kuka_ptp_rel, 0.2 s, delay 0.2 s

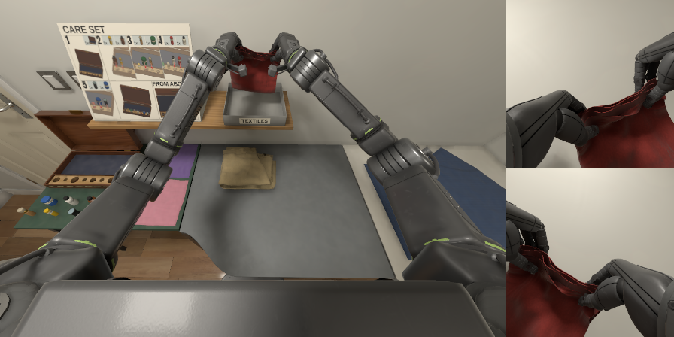R joints 67 25 -54 85 10 -40 63, 736 -64 564, 71 34 -62, 66 -1 75, 0, tips 13 31 106, 21 42 106, 4 44 106, -10 37 102, -23 40 92. L joints 58 12 -34 83 9 -43 41, 737 38 565, 70 -35 -62, -66 1 -75, 0, tips 13 -35 103, 16 -47 105, 4 -45 105, -11 -42 102, -23 -43 92. Torso joints 874. Base. Head 0 54. Camera 129 0 794, 58 0 -82, 0 -100 0

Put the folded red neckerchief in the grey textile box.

R: PTP_REL {A1 0.17, A2 -2.27, A3 -0.02, A4 -5.76, A5 -0.75, A6 3.83, A7 -0.47}
L: PTP_REL {A1 1.07, A2 -1.51, A3 -0.05, A4 -5.92, A5 -0.36, A6 3.89, A7 -0.46}
